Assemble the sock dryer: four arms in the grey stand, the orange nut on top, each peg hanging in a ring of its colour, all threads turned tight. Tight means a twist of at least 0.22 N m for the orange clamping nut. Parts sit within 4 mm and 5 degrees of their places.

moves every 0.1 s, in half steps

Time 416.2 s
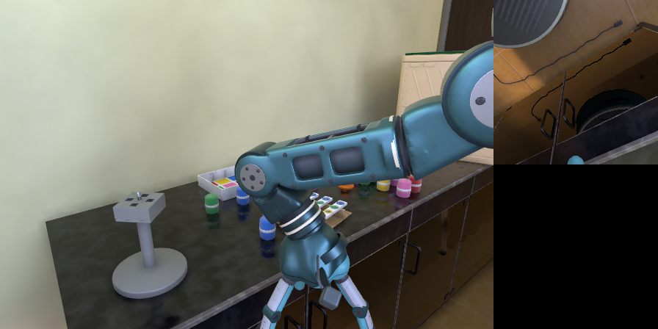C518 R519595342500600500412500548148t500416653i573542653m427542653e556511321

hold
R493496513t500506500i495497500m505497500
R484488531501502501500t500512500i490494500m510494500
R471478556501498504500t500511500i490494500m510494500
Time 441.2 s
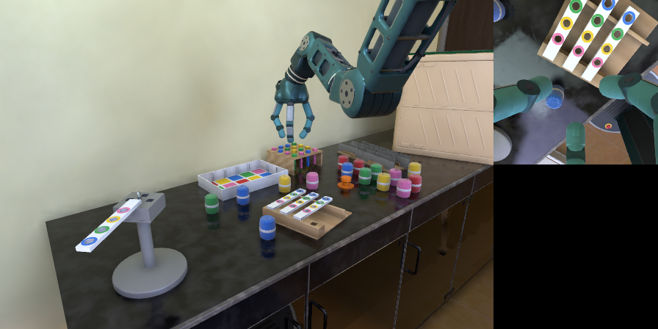C518 R530555471500600500573500431048t500468652i528516653m472516652e554518397

R496500499 B504500496
B515500500
R497500500 B529500501
B536500501
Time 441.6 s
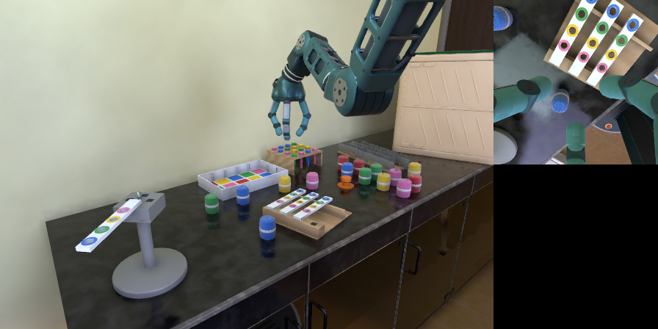C518 R526554476500600501573500431048t500468652i528516653m472516652e551518402

B531500501
B516500500
hold
hold
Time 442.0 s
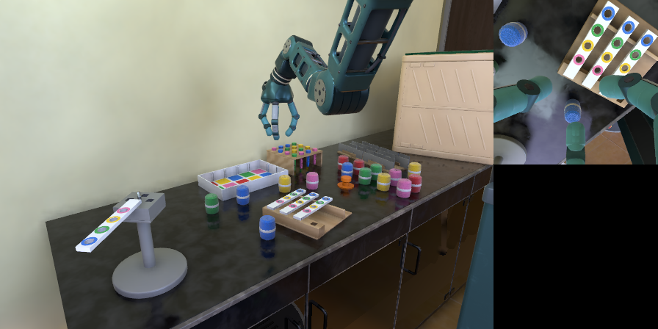C518 R521556483501600499573499431048t500468652i528516653m472516652e547518409

hold
hold
hold
hold
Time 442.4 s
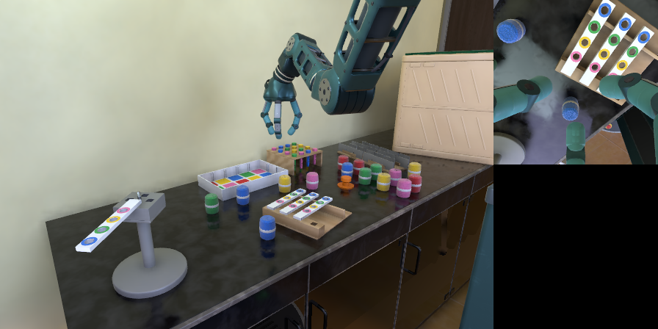C518 R522555482501600500573500431048t500468652i528516653m472516652e547518408

hold
hold
hold
hold
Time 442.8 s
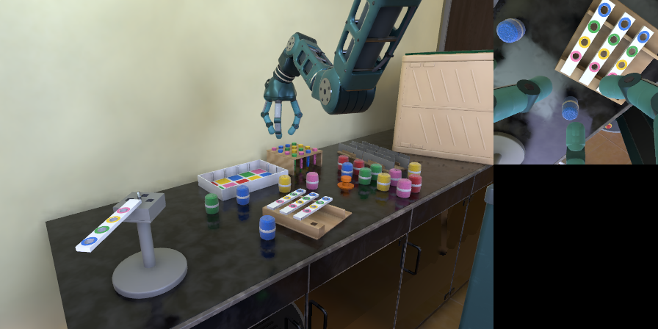C518 R523554481500600500573500431048t500468652i528516653m472516652e547518409

R500528500
R503558497
R510590490
R513608487500502500500
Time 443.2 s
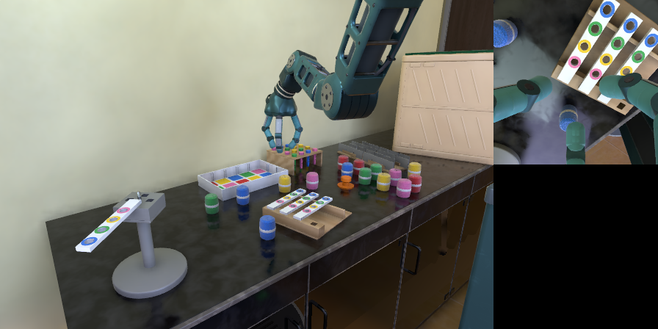C518 R523568481501600500572499431048t500468652i528516653m472516652e548521405

R513616487
R510608490501502501500
R508588491
R507566493
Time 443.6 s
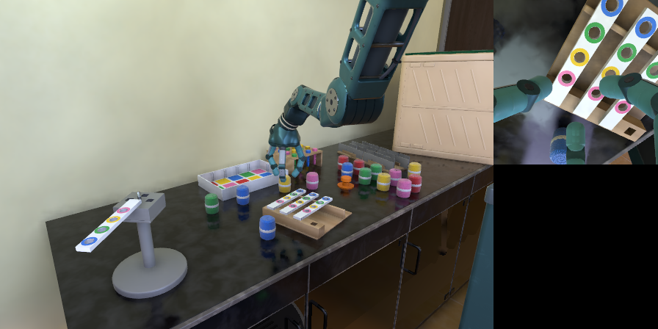C518 R525589478500600500572500430048t500468652i528516653m472516652e549523402

R504544496
R503530497
R501522499
R501516499500502500500
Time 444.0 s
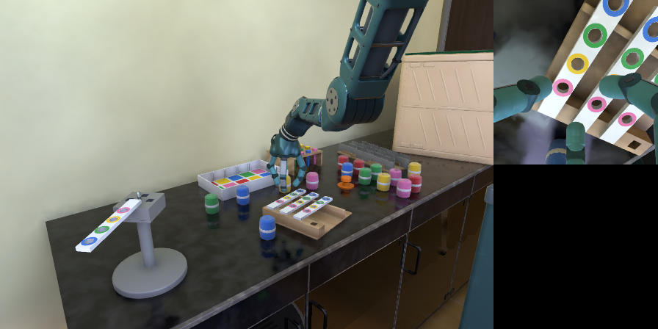C518 R526596478500600500571500430048t500468652i528516653m472516652e549522402

R501508499
R500502500
hold
hold
R499522499500498500500
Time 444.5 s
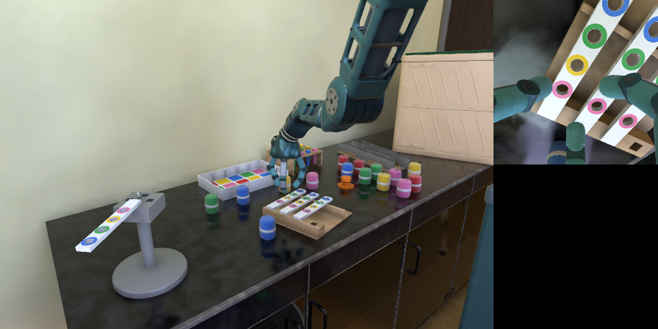C518 R526596478500600500571500430048t500468652i528516653m472516652e549522402

R497544497
R499550496500498500500
R499544499
R500534500
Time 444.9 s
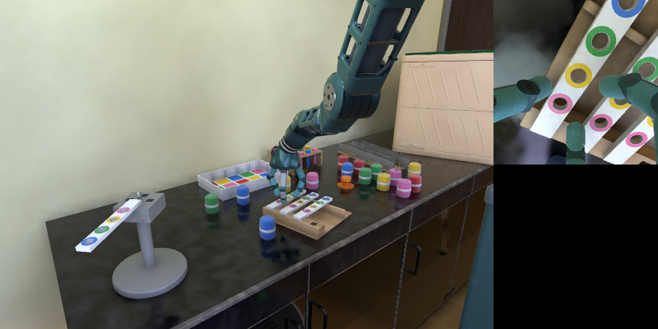C518 R526606477500600500572500431048t500468652i528516653m472516652e549520406

R500526500
R500514500
hold
hold
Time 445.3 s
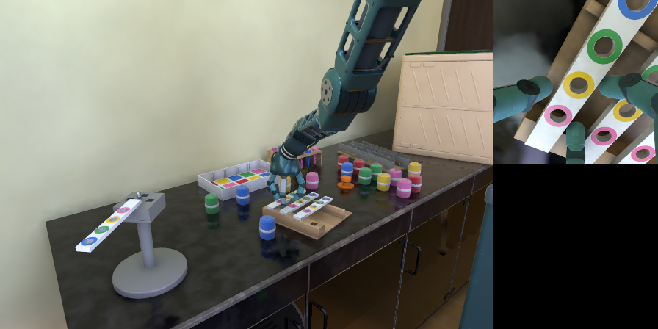C518 R526609477500600500572500431048t500468652i528516653m472516652e548519409

Rt500502500i497498500m502499500
Rt500508500i492496500m507496500
Rt500504500i498499500m502499500
Rt500504499i494497498m506497498
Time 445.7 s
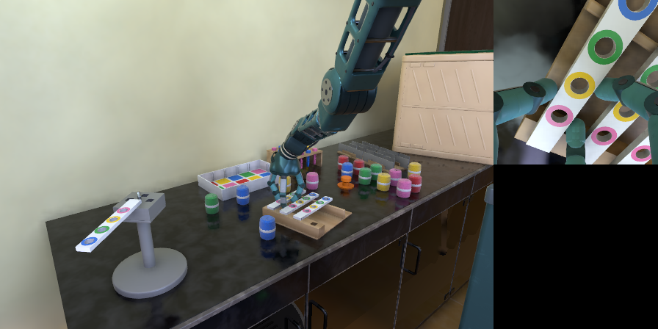C518 R526609477500600500572500431039t500473652i524514653m476514652e548519409

Rt500507497i490494496m510494496
Rt500509497i488493495m511493496
Ri491495496m508495497
Ri492495497m508496497
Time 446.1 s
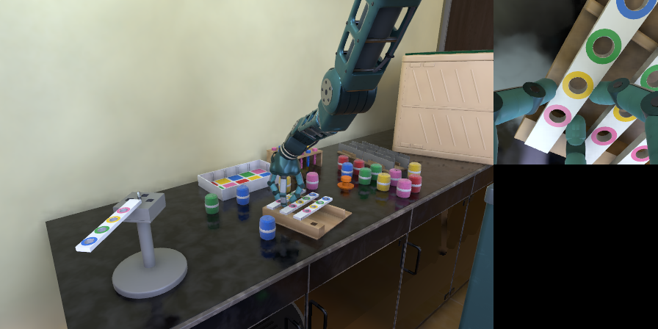C518 R526609477500600500572500431031t500473652i519511651m481511651e548519409

hold
hold
R500480500
R500458500
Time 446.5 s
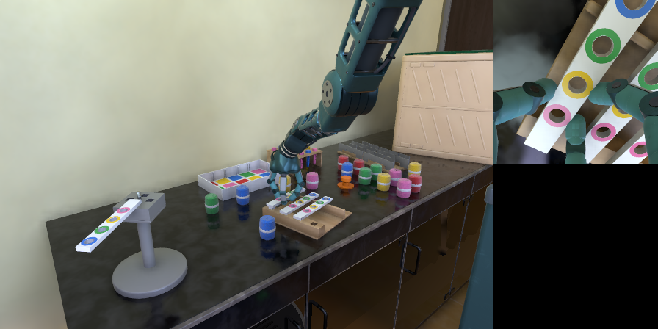C518 R526606477500600500572500431030t500472652i518510651m482510650e548519407

R499446499
R494444494500498500500
R473444474500492500500
R448444450500488500500
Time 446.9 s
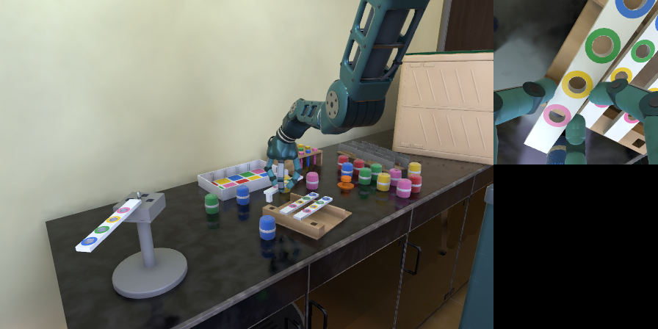C518 R522595474500600500574500433030t500472652i518510651m482510650e549524400

R429444432500484500500
R421444424500480500500
R417446419499478499500
R414448419499478499500
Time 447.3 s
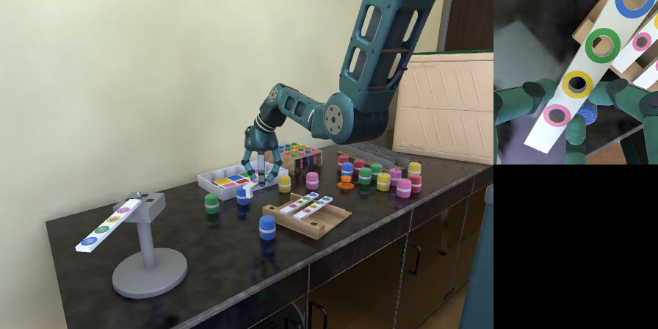C518 R505583458501600501583500445029t500472652i518510651m482510650e546528388

R414450419499480501500
R415450421499480501500
R417450419499478501500
R414450419499476501500
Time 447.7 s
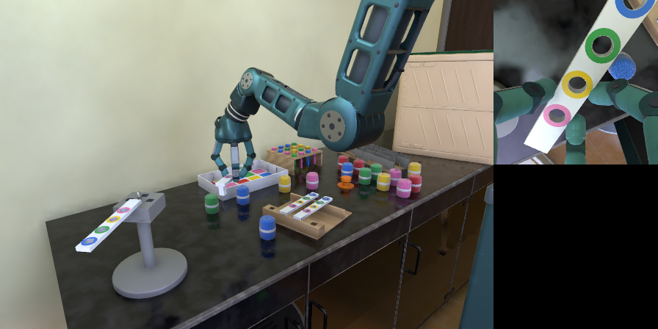C518 R487572442500600501591500458029t500472652i518510651m482510650e542529382

R414450419497478500500
R415450421497478500500
R422454428500478500500
R431460433500480500500
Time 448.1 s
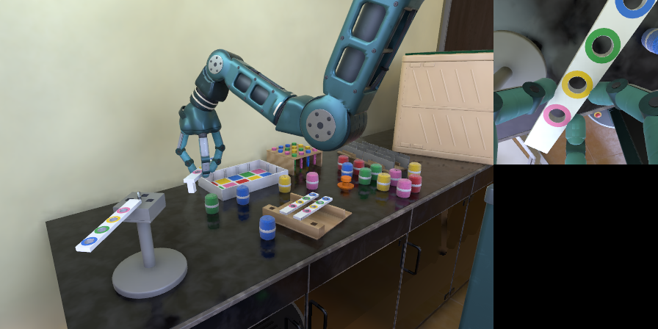C518 R469563426501600501596500473029t500472652i518510651m482510650e534528381

R445466447499484501500
R460476461499488501500
R473482474499492501500
R480488481
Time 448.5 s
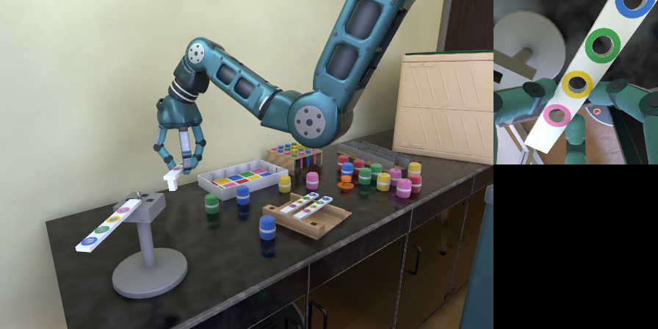C518 R461558418500600501598500481029t500472652i518510651m482510650e529526381

R484490488499496501500
R490494490
R494496494
hold
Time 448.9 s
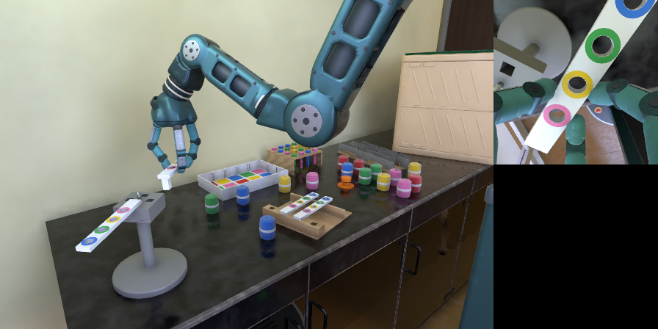C518 R459556417500600500598500482029t500472652i518510651m482510650e527526381

R500500500
hold
R497500503
R480502512501500501500
R459502522501500504500
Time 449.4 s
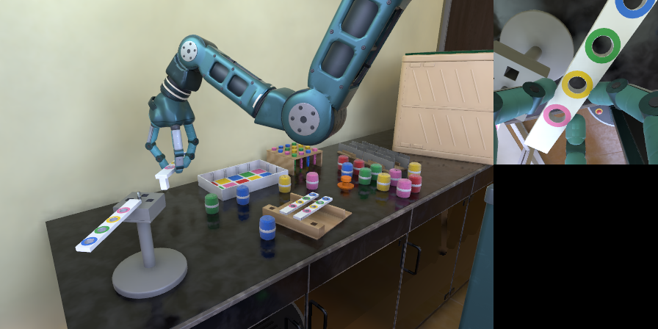C518 R456557418499600501598501482029t500472652i518510651m482510650e526525381

R444504529502500507500
R443508531503500508500
R454514528502500507500
R468516519501500504500
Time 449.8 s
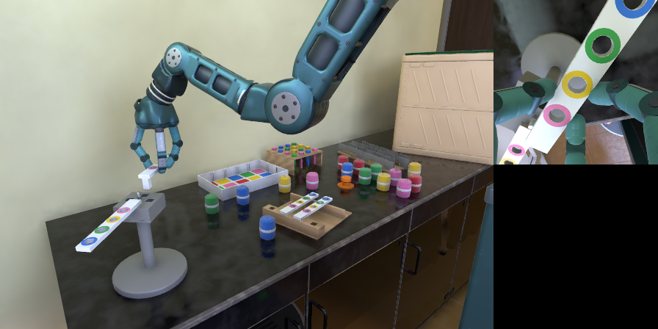C518 R446559424495600501598505482029t500472652i518510651m482510650e520521385

R482516510
R492518503
R497516500
R500514500500500503500
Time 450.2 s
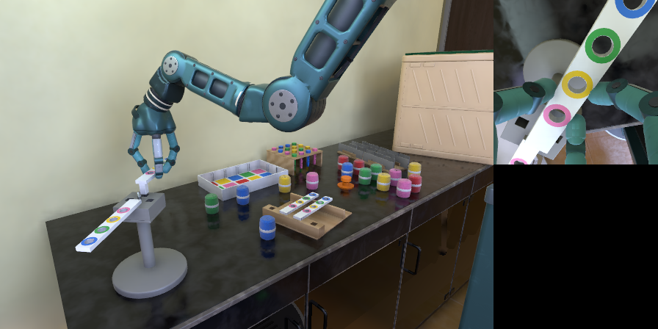C518 R444563425494600502598506482029t500472652i518510651m482510650e518520386

R500512500
R501512501
R500512500
R500512500
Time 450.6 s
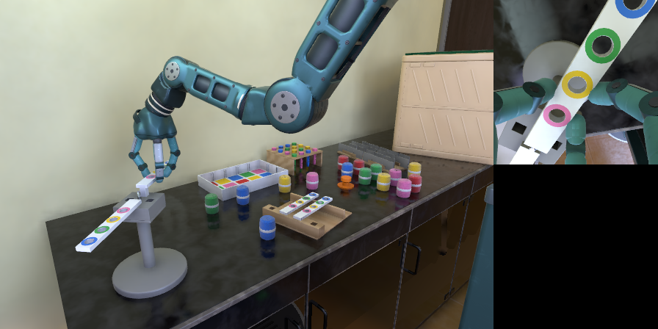C518 R444565425493600502598507482029t500472652i518510651m482510650e519521386

R500508500
hold
hold
hold
R501504499504500499500
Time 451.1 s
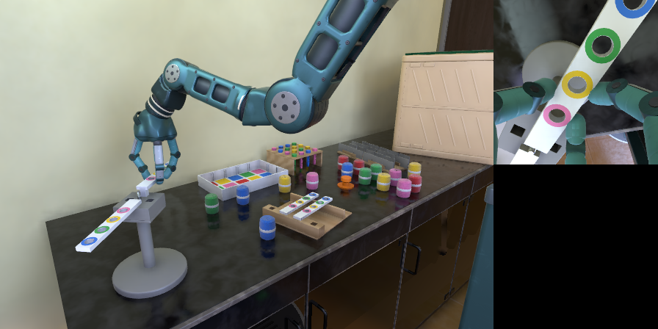C518 R444566426493600502598507482029t500472652i518510651m482510650e519521386

R500510497506500500500
R500514497
R500514497503500500500
R500514497
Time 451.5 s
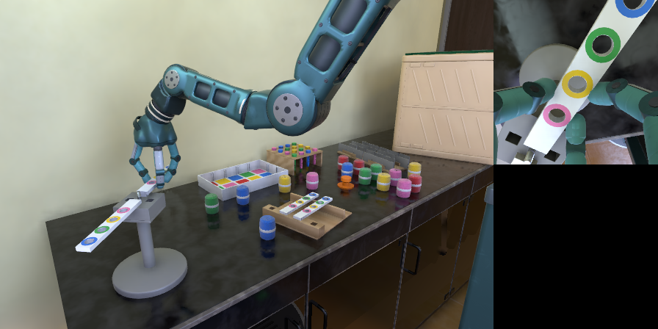C518 R444569425494600505598507483029t500472653i518510651m483510650e520522384

R500514500
R500510500
hold
hold
Rt500505499i497498499m503499499
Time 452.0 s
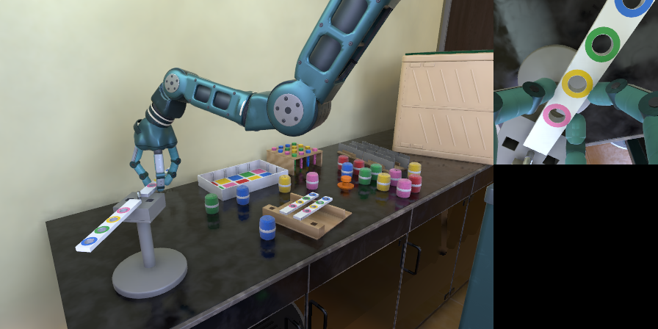C518 R444570425493600505598507483029t500472653i517510651m483510650e520522384

Rt500501500i499500500m500500501
Rt500499500i501500500m499501500
Rt500499500i502501500m498501500
Rt500498500i502501500m498501500
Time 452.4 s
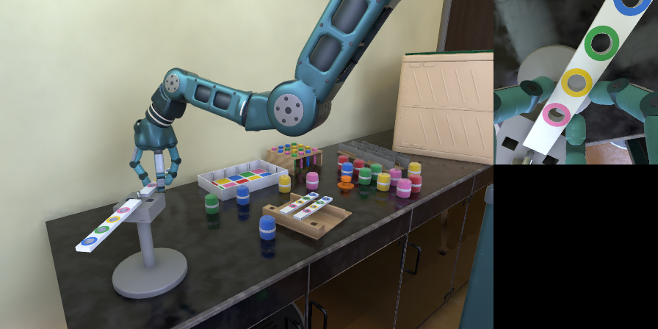C518 R444570425494600505598507483033t500470653i519511651m481511650e520522384

Rt500498499i503502500m497502500
Rt500496499i507504500m493504501
Rt500498500i507504501m493504502
Rt500501500m494503502
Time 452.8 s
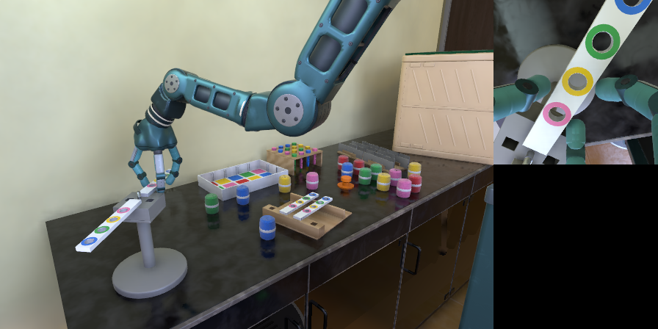C518 R444571425494600505598507483045t500466653i525515652m475515652e520522384

Rt500501500i503502501
R500488500
R500470500m499501500
R511454505501502499500
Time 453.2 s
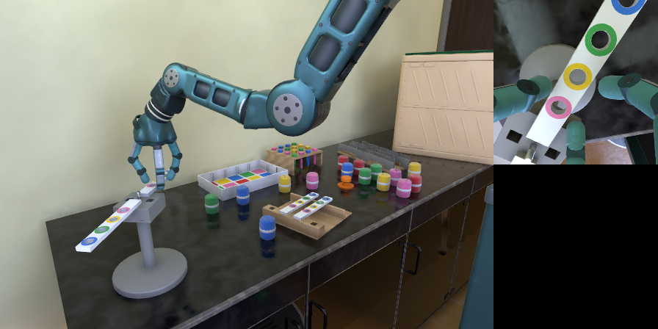C518 R444567425494600505598507483047t500468653i527516652m473516652e520522384

R534448516501506499500
R566460533499510499500
R593482548499514499500
R609506557497516497500
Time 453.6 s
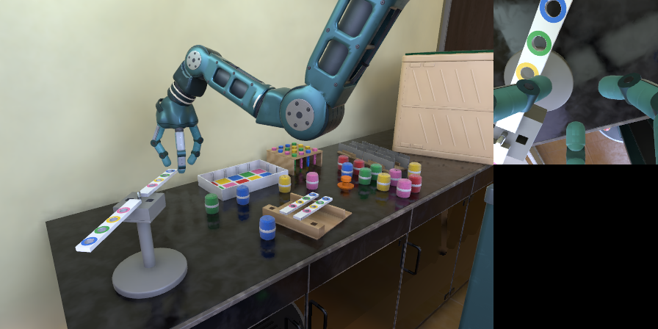C518 R459560433495600506596507475047t500467653i527516652m472516652e526524385

R611526557497518497500
R608540555497518497500
R604550553497518497500
R601554553497518497500
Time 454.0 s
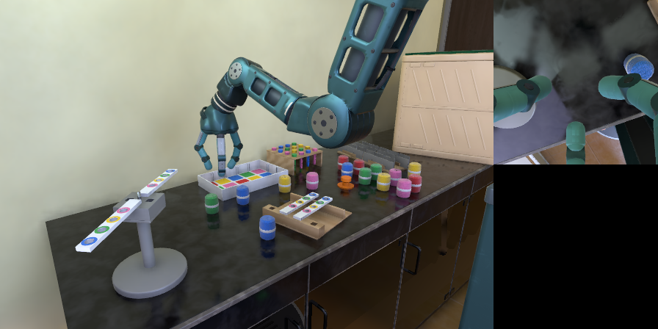C518 R482569444497600504592504462047t500467653i527516652m472516652e538528384

R603556552499518496500
R604556553499518496500
R604556553497520497500
R601554553499522499500
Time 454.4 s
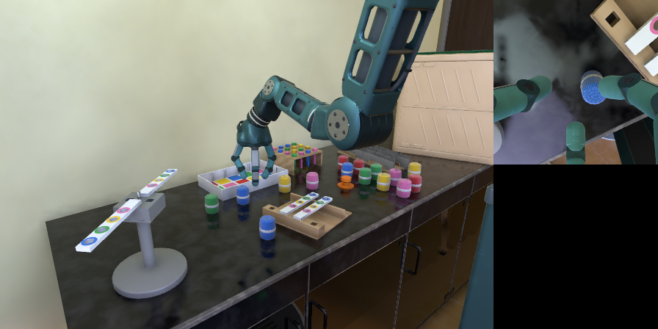C518 R504580454498600502586502449047t500467653i527516652m472516652e546529384

R601554553499522499500
R598554551500520497500
R590548545500520497500
R576540537499518499500
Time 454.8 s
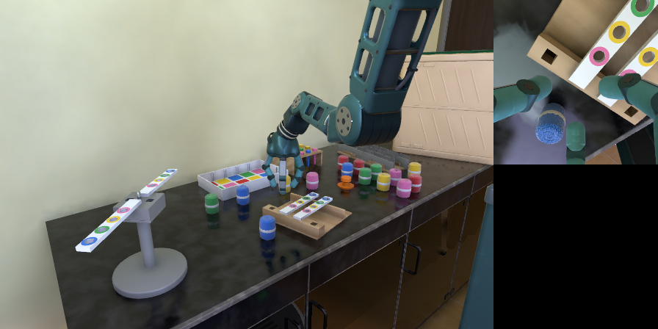C518 R524591464500600500578501437047t500467653i527516652m472516652e551529387

R559530531499514499500
R541522523500510497500
R527514515501506499500
R521510510501504499500
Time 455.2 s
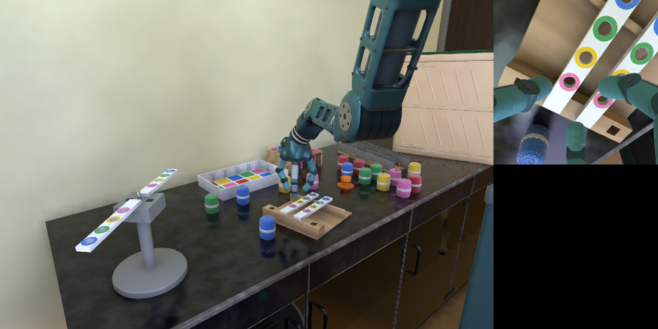C518 R533596468500600500573500432047t500467653i527516652m472516652e553528391

R516508507500504500500
R509504506
R503502503
hold
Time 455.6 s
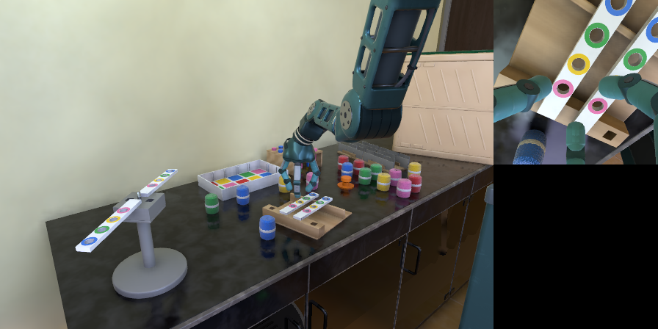C518 R535597469500600500572500431047t500467653i527516652m472516652e553527392

hold
hold
R500522497
R500542497
R501550499
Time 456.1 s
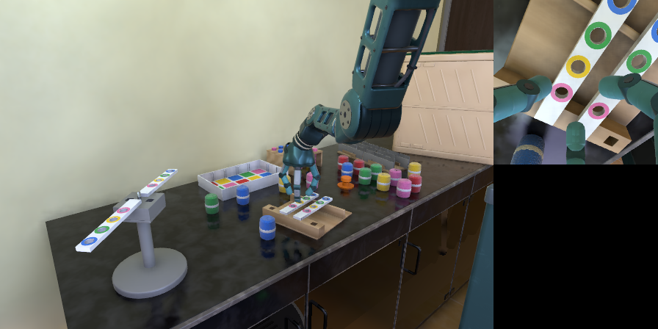C518 R535601468500600500572500431047t500467653i527516652m472516652e553527393

R500544500
R500536500
R500524500
R500512500
